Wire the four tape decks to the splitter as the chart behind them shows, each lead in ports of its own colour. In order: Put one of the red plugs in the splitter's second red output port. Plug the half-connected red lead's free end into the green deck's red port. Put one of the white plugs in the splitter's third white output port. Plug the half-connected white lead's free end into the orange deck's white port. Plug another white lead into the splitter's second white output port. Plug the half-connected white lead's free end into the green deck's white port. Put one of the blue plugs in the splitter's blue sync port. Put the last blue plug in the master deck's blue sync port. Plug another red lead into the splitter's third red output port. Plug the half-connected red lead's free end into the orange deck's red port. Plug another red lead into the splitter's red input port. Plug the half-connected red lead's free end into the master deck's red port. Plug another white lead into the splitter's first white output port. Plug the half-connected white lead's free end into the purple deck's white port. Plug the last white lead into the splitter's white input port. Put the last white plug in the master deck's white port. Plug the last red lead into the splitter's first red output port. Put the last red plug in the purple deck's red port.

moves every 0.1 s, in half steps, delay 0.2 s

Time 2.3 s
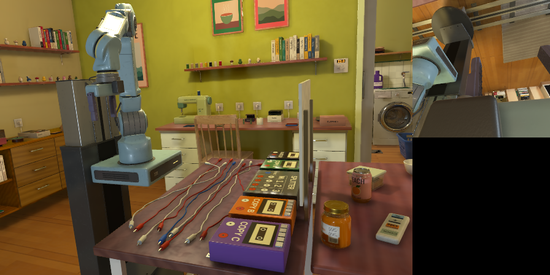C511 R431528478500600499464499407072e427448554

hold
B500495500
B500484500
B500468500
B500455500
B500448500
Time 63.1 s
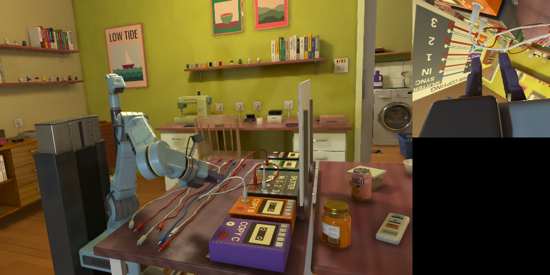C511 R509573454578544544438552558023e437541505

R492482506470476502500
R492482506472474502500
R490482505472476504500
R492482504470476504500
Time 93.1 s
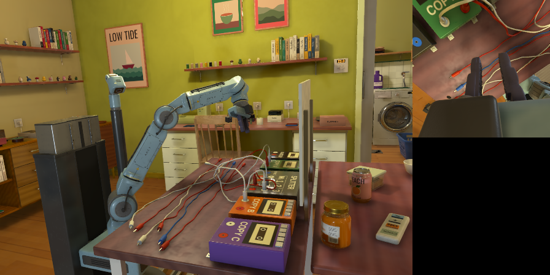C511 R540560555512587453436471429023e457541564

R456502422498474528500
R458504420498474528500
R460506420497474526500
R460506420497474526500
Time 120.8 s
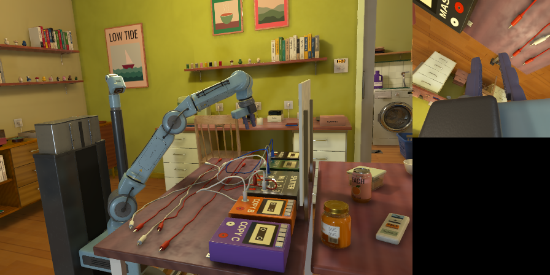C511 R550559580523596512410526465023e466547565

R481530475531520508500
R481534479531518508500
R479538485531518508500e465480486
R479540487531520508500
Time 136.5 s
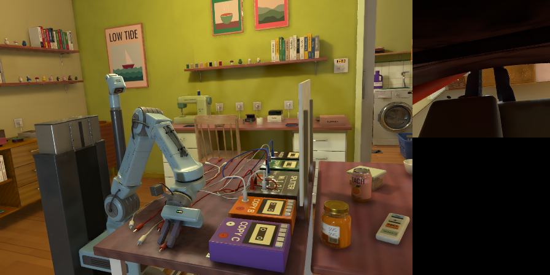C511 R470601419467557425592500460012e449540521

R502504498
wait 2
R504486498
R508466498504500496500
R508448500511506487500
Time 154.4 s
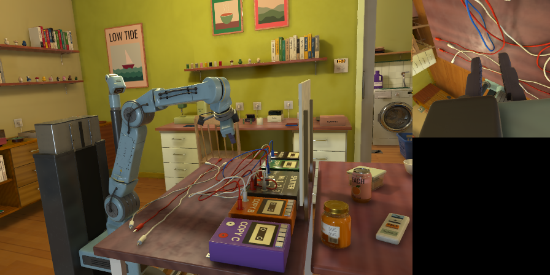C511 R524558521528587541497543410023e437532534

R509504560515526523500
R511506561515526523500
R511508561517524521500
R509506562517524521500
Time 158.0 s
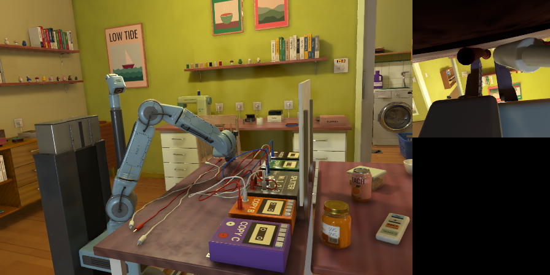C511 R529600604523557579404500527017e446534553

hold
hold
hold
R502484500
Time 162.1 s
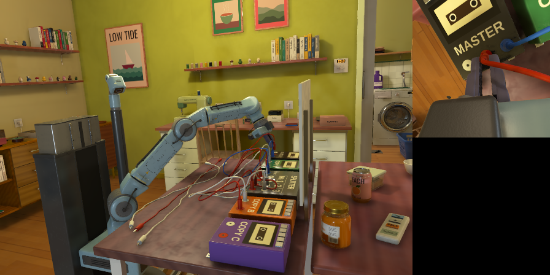C511 R573583580543584466437500422011e475557575

R500522500
R500532500500500502500
R500536502500500504500
R500532502500500506500
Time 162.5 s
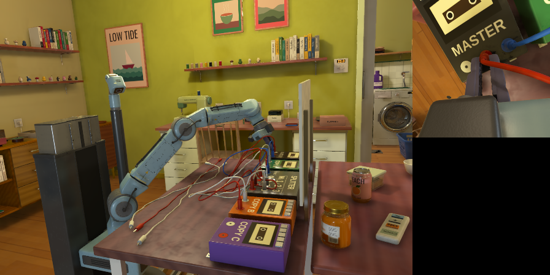C511 R573586580543584466437500422011e474556575

R500532502
R502528500
R500516502502502504500
R500502502502502500500
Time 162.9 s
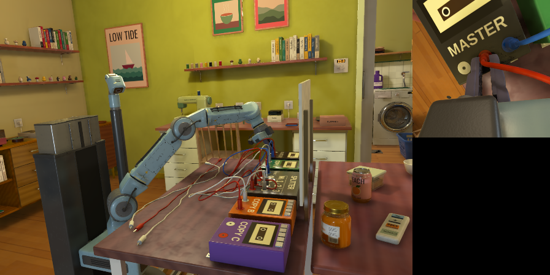C511 R573588580543583465438499422011e474556575

R500498500
hold
hold
hold
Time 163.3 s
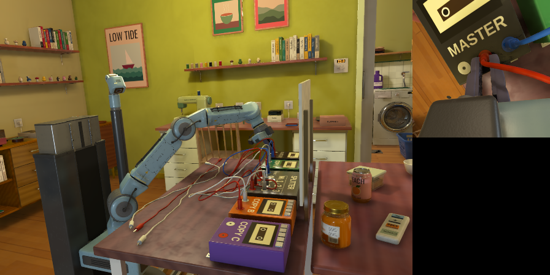C511 R573588580543583465437500422011e474556575

R500498502500500500510
R500498502500500500508
hold
hold
hold
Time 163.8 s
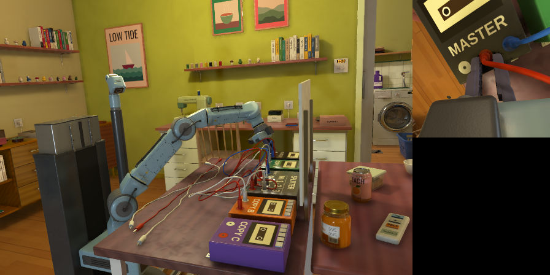C511 R573588581542584465437500422019e474556575

R502498502
R500492506500500500504
R493480510
R485466515500498500500
R475450519504492504500
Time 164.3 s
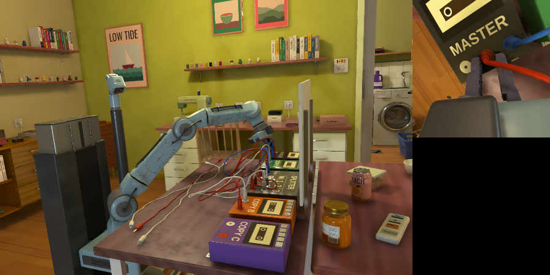C511 R573587581542584465437500422022e475557576

R467440524507486510500
R465442524509478514500
R465452524509472518500
R459458520511470519500
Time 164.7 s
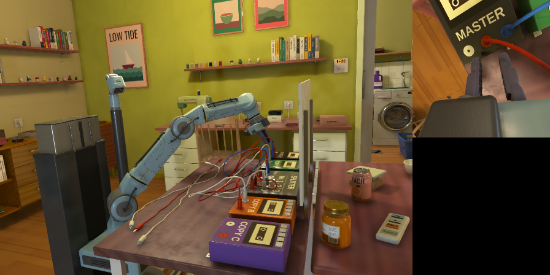C511 R568577585542586470441500419023e472555576

R453466519513472521500
R447478513515484523500
R445488511517498525500
R442496505520506529500
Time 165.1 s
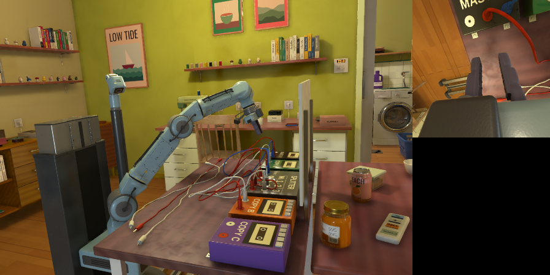C511 R560569590535592483458500409023e471553574

R442502499520510529500
R440506495520512529500
R440508495520514531500
R442510493522512531500
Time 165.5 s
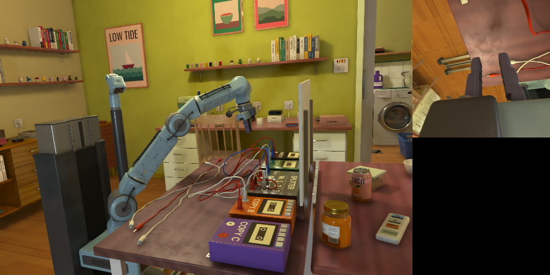C511 R547566591515599498458505409023e469550570

R442514493522512531500
R441514491520512529500
R444516493520512531500
R444516495520512529500
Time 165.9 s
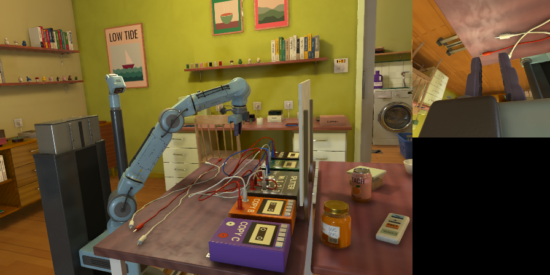C511 R534568590494599514448508415023e463544564

R446520497520512529500
R444522497522512531500
R446526497522512531500
R450528501520512529500
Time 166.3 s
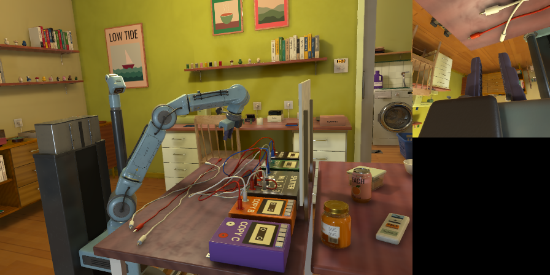C511 R523572589477593527440509420023e456540559

R452532501520510529500
R460540502520510529500
R466546506520512529500
R476550507520512529500
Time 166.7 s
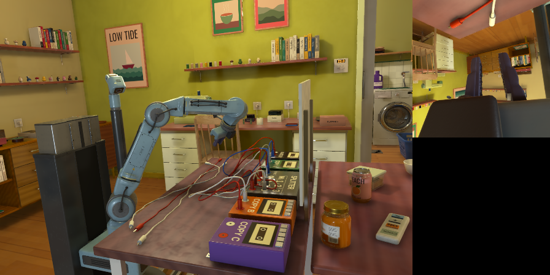C511 R510579589459579546431506428023e451537556

R486550509517510525500
R494544506513506517500
R494528504506504508500
R496514502
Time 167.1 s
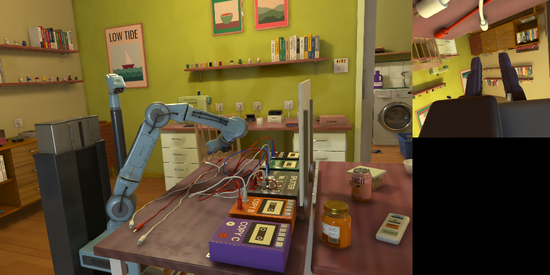C511 R505589591449561560424501435023e453538554

R500506502
hold
R500500500
R498500502500498500494
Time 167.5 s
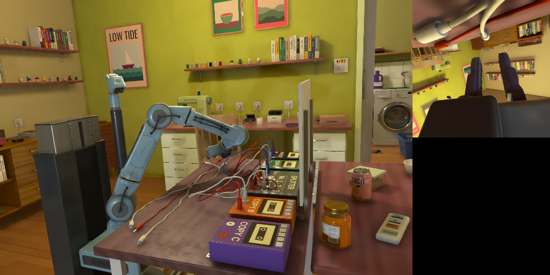C511 R504593592448557563423500436023e455538554

R489510513
R479522523
R475530525
R481532519
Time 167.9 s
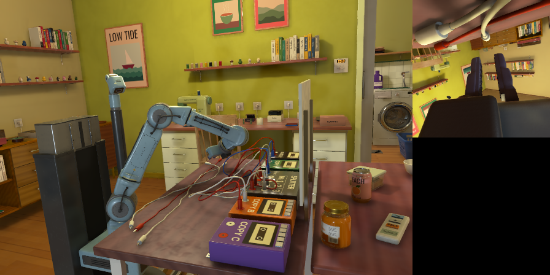C511 R504594593447557563424500436017e454538555

R491526511
R496518504500500500483
R498510498
R496502496
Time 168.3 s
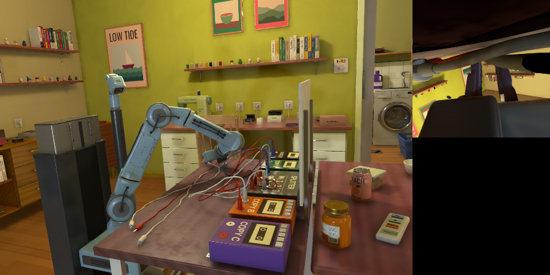C511 R500600597447557563424500435017e453538557

hold
hold
hold
hold
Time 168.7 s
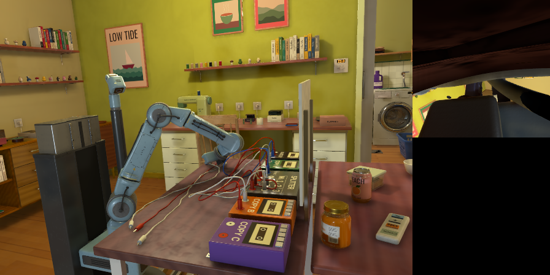C511 R499602597447557563424500436011e453538557

hold
R504482500
R506460496498498498500
R511436481489498489500
R518424465481498479500
R523430441477496475500
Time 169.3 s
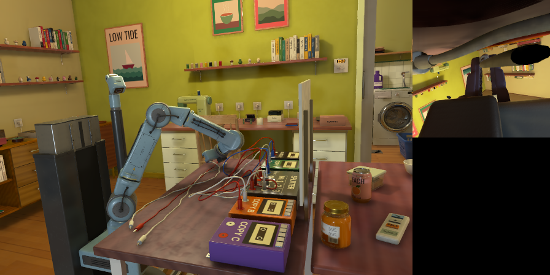C511 R500599596447557563424500435011e452537556

R528448418475496475500
R529458404475496475500
R529460402474496473500
R531464400474496473500
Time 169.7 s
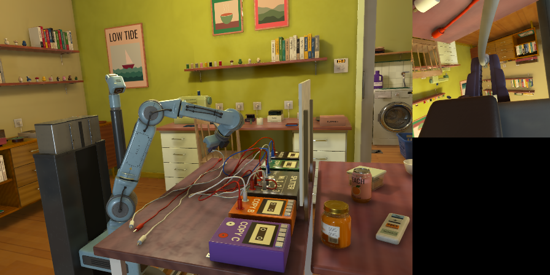C511 R504583584457575550425502433011e446534553

R531464400474496473500
R533466402474496473500
R537470402474496473500
R541474402474496473500
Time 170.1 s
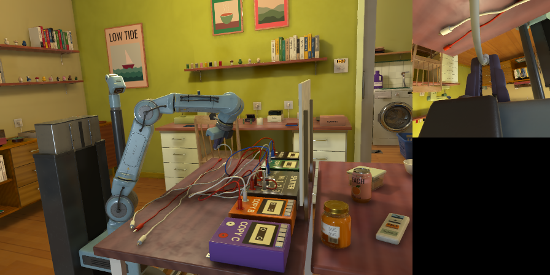C511 R510576565470589535427503431011e444533549

R545478403472496473500
R549480405472496473500e516508495
R555486405474498473500
R559490409474498471500
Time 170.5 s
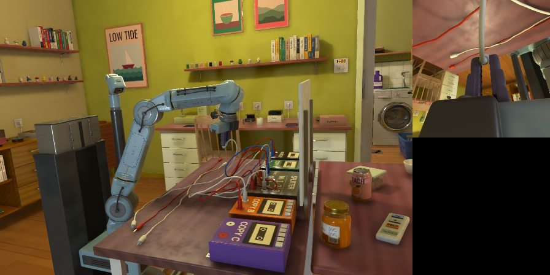C511 R519569541491599514431504428011e445534546

R563492408474496471500
R567496410474496473500
R567500410474496473500
R567500412474496471500
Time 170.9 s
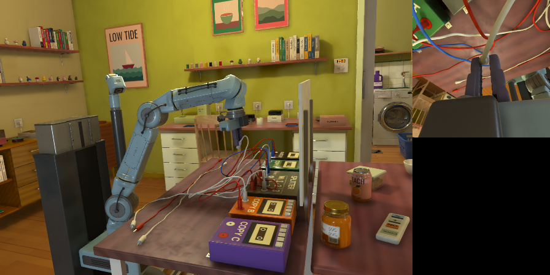C511 R531565521510599495433503426011e450536544

R565504416474496471500
R556528431474498473500
R543552448477498475500
R524568471481498479500
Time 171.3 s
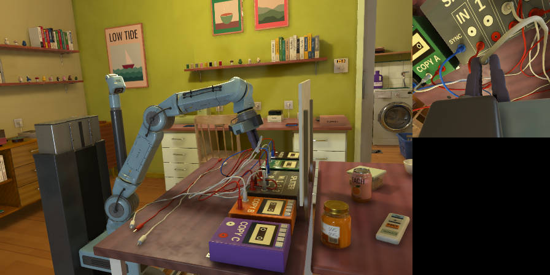C511 R545565502529593477436502423011e456539539

R508572492487498485500
R500558504493498490500
R500540504
R500518502
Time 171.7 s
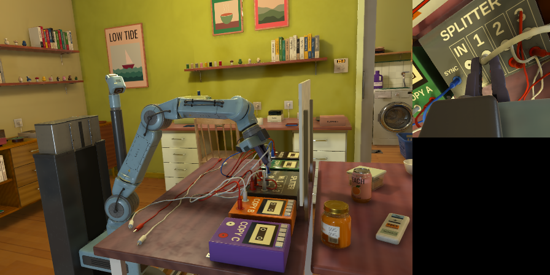C511 R551576494542584466437500423011e453538540

hold
R500502500
hold
hold
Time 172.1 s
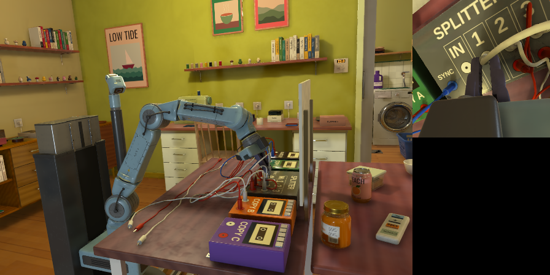C511 R551583495544582464437500422011e452537541

hold
R498504500
R496508500
R498512500
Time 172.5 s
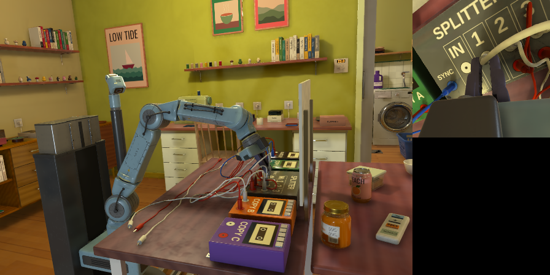C511 R551583495544582465437500422011e452537541

R500516500
R500524500
R500530500500500502500
R500534500500500504500
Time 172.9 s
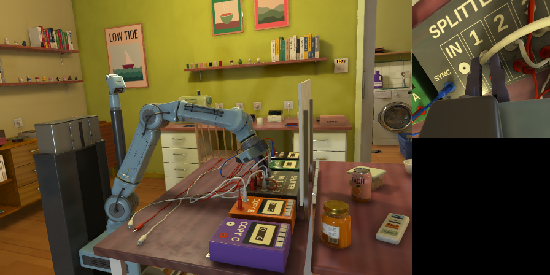C511 R550585495544582465437500422011e452537541

R500532500502500506500
R500532500
R500528500
R500516500502502504500
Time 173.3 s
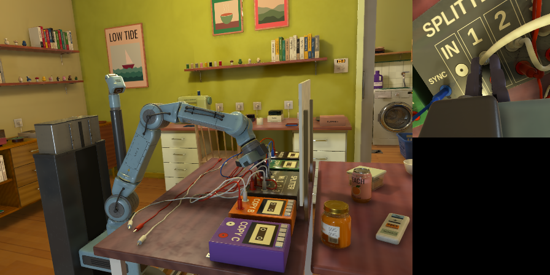C511 R550588495544582464438500422011e453537541

R500502500502502500500
R498498500
hold
hold
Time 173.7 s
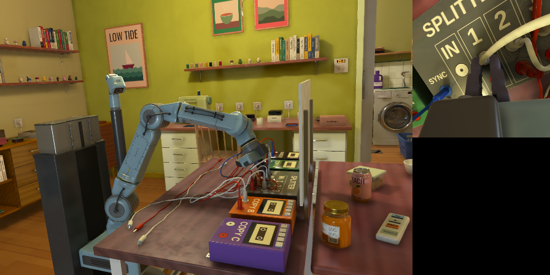C511 R550588495544582464437500422011e452537541

R498498500500500500510
R498498500500500500508
hold
hold
R500498500
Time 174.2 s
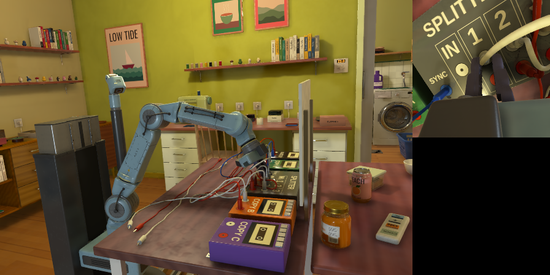C511 R550588495545582465437501422019e452537541

R502496504
R498484508500500500505
R491470513
R483452517498496504500
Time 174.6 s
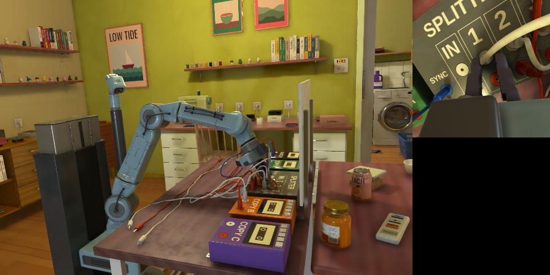C511 R551588495545582464437500422019e452537541

R475438521494490508500
R469432522493482512500
R463436520489476519500
R459448518489472523500
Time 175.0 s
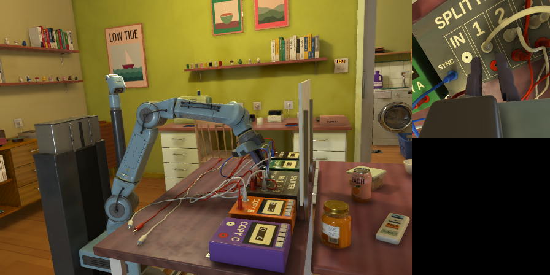C511 R547578499543583465440497420019e448535543

R451456517489472523500
R441464511487472523500
R434472510487470523500
R432478506489470523500
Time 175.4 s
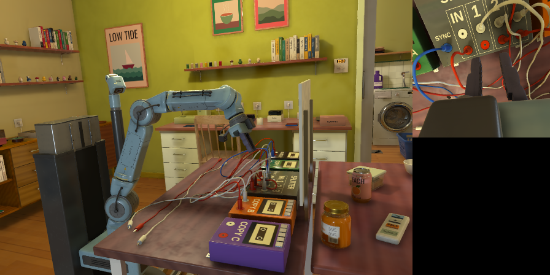C511 R539567502538586466456485412024e442533543

R430484496489472523500
R429488488487472521500
R431492480487472521500
R432496474489470523500
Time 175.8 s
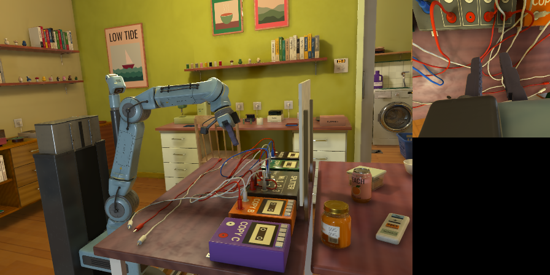C511 R523561504530589465482469406024e431529544

R434500468489470523500
R436504465487472523500
R436504461487472523500
R438506459489472523500
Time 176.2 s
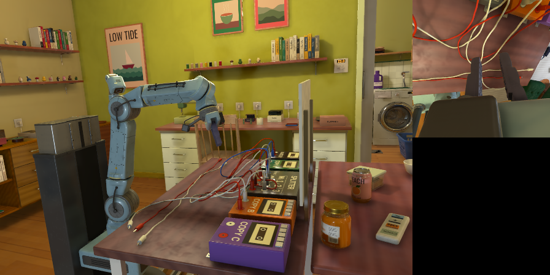C511 R508560498524590463508460409024e421527545

R440506459489472523500
R440508457487470523500
R438510457487470521500
R438512459487472521500
